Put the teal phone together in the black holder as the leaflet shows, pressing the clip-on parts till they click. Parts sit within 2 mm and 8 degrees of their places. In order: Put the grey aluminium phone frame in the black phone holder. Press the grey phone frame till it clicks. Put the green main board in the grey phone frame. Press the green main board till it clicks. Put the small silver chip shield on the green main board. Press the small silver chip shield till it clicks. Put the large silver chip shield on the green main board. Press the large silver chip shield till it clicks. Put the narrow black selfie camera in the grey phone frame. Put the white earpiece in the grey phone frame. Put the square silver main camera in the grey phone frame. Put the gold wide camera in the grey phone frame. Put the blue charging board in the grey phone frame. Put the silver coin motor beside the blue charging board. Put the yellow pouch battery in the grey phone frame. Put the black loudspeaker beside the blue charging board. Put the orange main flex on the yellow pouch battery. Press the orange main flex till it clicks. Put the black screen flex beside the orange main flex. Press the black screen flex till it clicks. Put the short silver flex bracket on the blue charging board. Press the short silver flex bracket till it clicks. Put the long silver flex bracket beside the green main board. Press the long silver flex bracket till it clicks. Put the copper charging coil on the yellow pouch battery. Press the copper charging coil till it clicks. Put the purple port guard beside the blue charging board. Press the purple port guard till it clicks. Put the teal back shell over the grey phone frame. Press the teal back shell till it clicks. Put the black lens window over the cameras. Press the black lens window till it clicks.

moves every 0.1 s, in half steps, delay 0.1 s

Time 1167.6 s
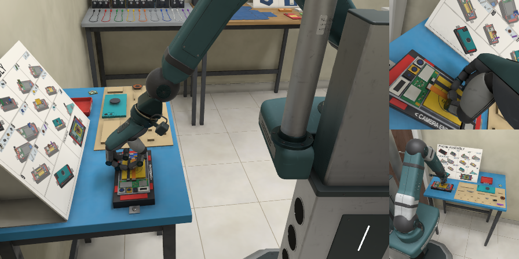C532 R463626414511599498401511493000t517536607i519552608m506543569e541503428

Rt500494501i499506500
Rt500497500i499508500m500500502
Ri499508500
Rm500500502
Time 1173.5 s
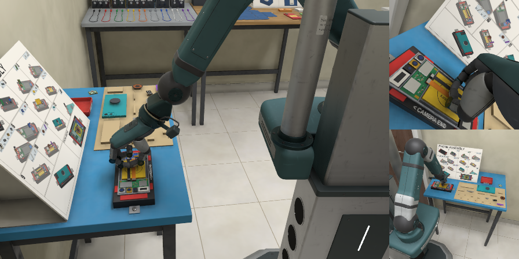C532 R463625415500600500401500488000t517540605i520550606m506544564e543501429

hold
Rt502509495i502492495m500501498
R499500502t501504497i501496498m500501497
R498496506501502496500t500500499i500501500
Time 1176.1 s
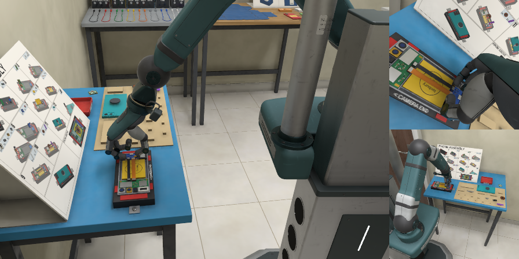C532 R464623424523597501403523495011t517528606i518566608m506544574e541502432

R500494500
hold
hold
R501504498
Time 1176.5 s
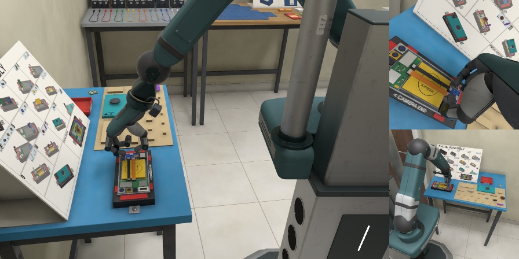C532 R464621424523597501403523495011t517528606i518566608m506544574e542502432

R499510497
R498514499
R500514500
R502512501
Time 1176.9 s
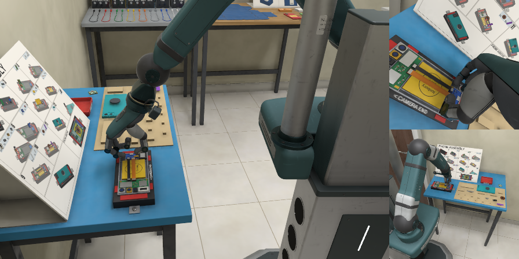C532 R463623424523597501403523495011t517528606i518566608m506544574e541503432

R502508501
hold
R502500501
R504500499
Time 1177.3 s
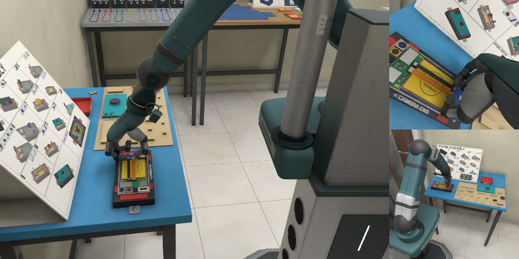C532 R463625424523597501403523495011t517528606i518566608m506544574e540503432

R504500499
Ri500499500
hold
R500498500
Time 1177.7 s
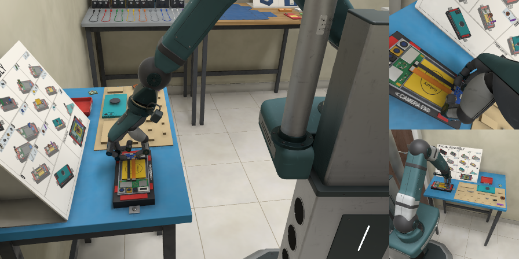C532 R464625424523597501403523495011t517529606i518566608m506544574e540503432

R498494499
R498484499
R498478499
R500484500
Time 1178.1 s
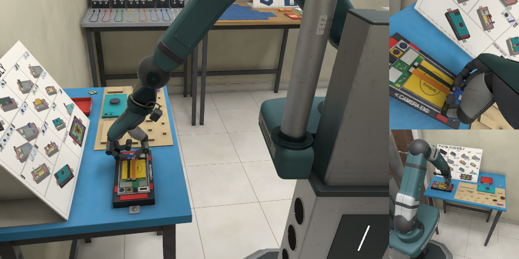C532 R464623424523597501403523495011t517529606i518565608m506544574e541502432

R500492500
hold
hold
R500496500
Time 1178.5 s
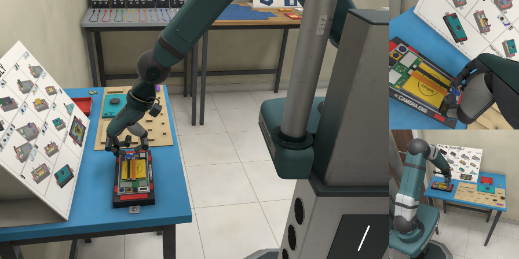C532 R464621424523597501403523495011t517529606i518565608m506544574e542501432

R501494496501498503500t500505500i500495500
R502494480499494516500
R504496461497492530500i500495500
R506498460497492530500i501495500
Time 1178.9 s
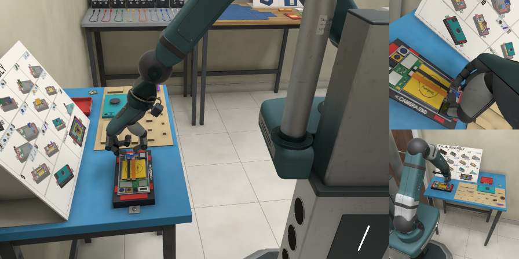C532 R463620422518598501402518493006t517532606i518562608m506544574e544500431

R505498470497492524500i501495500
R502500482498496514500t501502500i501495500
R500502492t500503500i500495500
R501512498t500503500i500495500
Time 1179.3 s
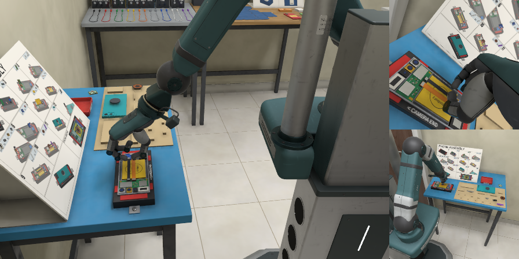C532 R463620416500600500401500488001t517534606i519556608m506544574e546499429

R500522500t500503500
R500524500t500503500
R500520500t500504500
R500514500t500504500
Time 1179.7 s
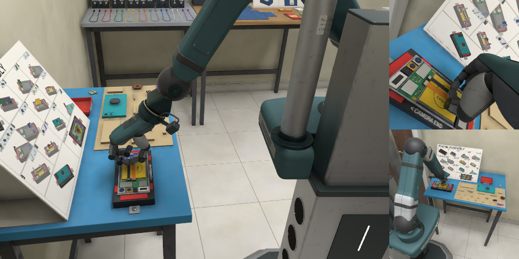C532 R463624415500600500401500488000t518538607i519552608m506543574e544500429

R502512501t500502499i500499499
R502510501i501497498m500500499
R502512501t501504497i501495497m500500497
R504516501t501509495i502491495
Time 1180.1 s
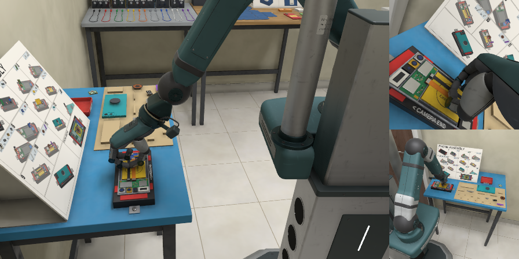C532 R463626415500600500401500488000t517540606i519552607m507544574e542502429

R506518502t502514492i502487492m500500497
R506520502t502513493m500500497
R506522502m500500497
R508524502i502487493m500500497
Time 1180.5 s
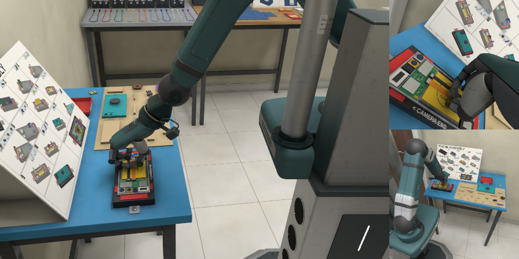C532 R463626416499600500401499488000t518541605i520551606m507544570e542502429

Rm500500497
R508524502m500500497
Rm500500497
R506516502m500500497
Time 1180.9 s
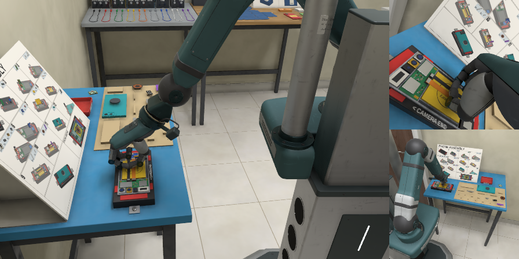C532 R463626416499600500401499489000t518541605i520551606m507544566e542502429

R506506502m500501498
R504496499
R503488499m500501499
R499488502t502513492
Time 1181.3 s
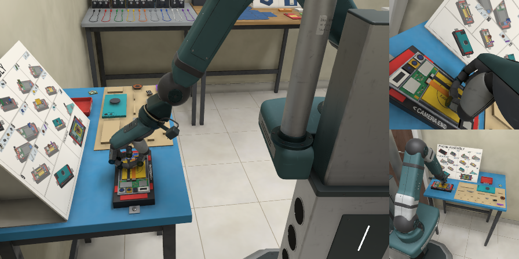C532 R463626415500600500401500488000t518541606i520550607m507544563e542502429

R499492502
hold
hold
R493492517498506499500
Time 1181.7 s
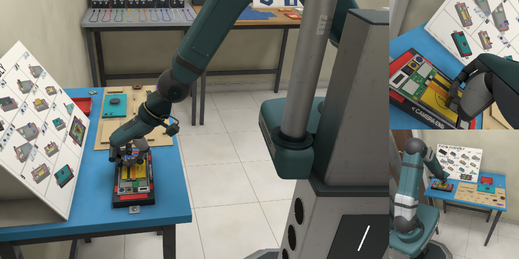C532 R463624415500600500401500488000t518540606i520550607m507545563e543501429

R484484539496514501500t501506497i501496496m500499503
R474486569491526501500t500491500i499512500m500499506
R464494596487538502500t499482500i498523501m500498508
R456500616486544504500t498481502i497522502m500499508
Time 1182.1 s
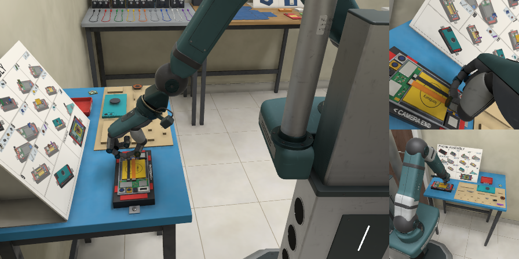C532 R460622423499600497400499499000t518540605i520552606m507544566e543500432

R453500626486544506500t499487502i497513501m500500506
R455500633485546508500t500495500
R462500635485546508500i499500499
R474500638485546508500t500500499
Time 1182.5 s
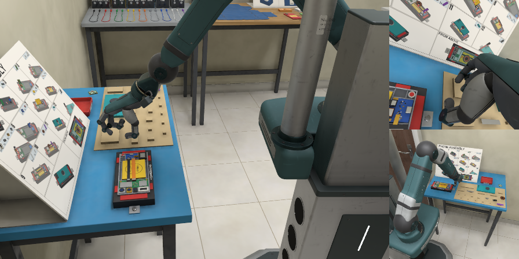C532 R451622447493599486405498531022t516521607i517573608m507543574e539504442

R485500642485546508500
R493500642486546510500
R495500643486544510500
R495500643486544510500
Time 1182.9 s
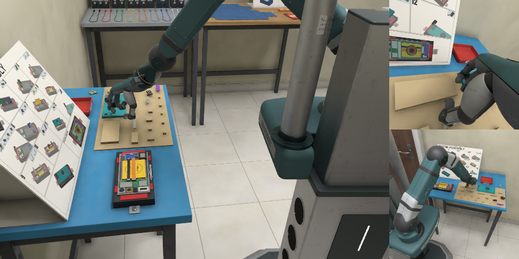C532 R446622475482596479420498561022t517521606i517573607m507543574e538508454

R500500642486542510500
R513500640491536510500
R524498637496532507500
R531498637499526504500
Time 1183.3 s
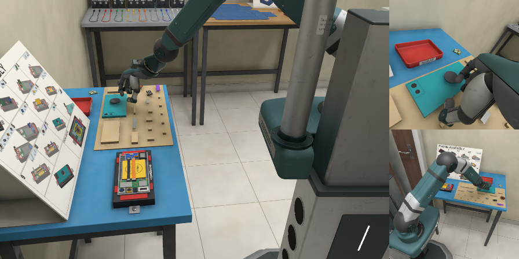C532 R446622504469592477442500581022t517521606i517573607m507543574e538513465

R533500636499522502500
R534500634500522500500
R534500628502520501500
R529498608502516501500
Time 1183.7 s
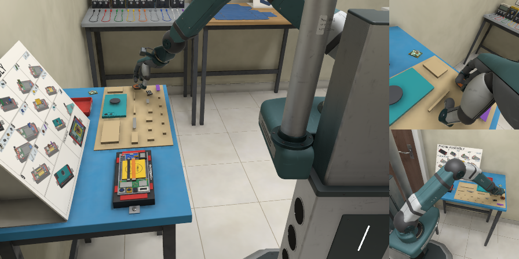C532 R452621532464591482457501590022t516521606i517573607m507543574e541518477

R523500580502512501500
R514500544
R507500517
hold
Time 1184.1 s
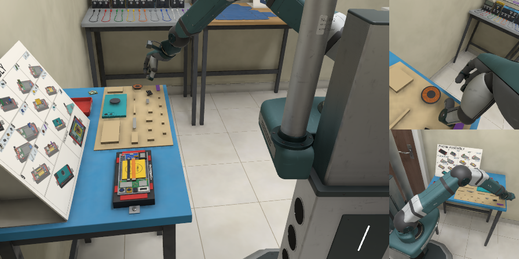C532 R456622549462591486465500594022t516521606i517573607m507543574e542522483

R501498503500500500500
hold
hold
B499500500
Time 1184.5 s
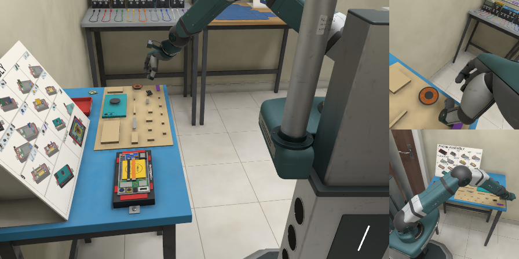C532 R456621549462591486466500594022t516521606i517573607m507543574e543522484

B492500499
B479500496
R501498496 B464500494
B452500492
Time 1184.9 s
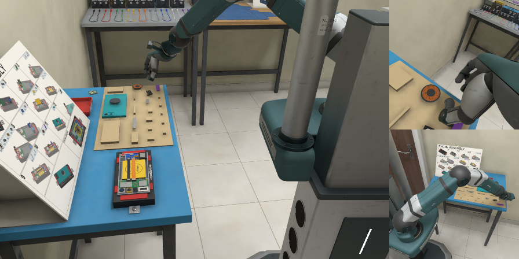C532 R457622547462591486466500594022t516521606i517573607m507543574e543522480

B444501490
B440501489
B442501491
B448500493
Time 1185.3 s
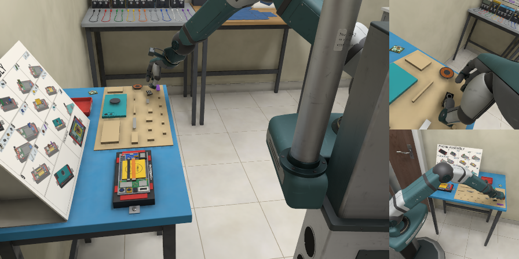C532 R461621528462591487469500595022t516521606i517573607m507543574e545522459

B459500494
B472500495
B487500497
hold
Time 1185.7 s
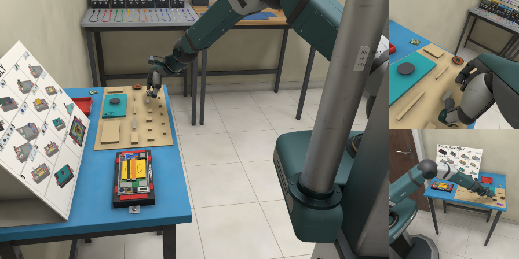C532 R464621512461591488470500596022t516521606i517573607m507543574e546522442

hold
hold
hold
R494512506
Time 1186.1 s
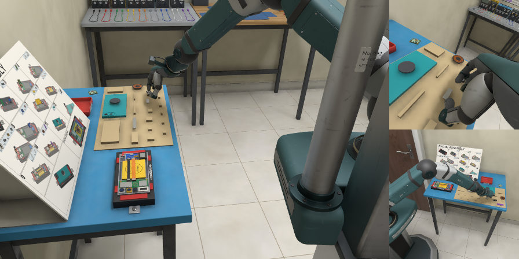C532 R464621511461591488471500596022t516521606i517573607m507543574e546522441

R490526514
R487536515
R490536514
R496528507
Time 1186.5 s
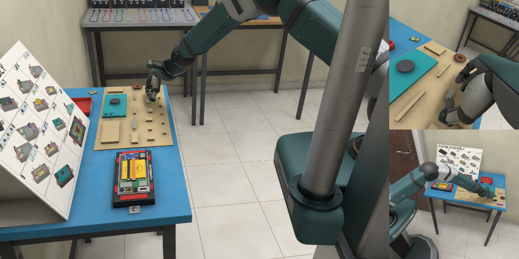C532 R462626513462592488470500596022t516521606i517573607m507543574e544527443

R499518502
hold
hold
hold
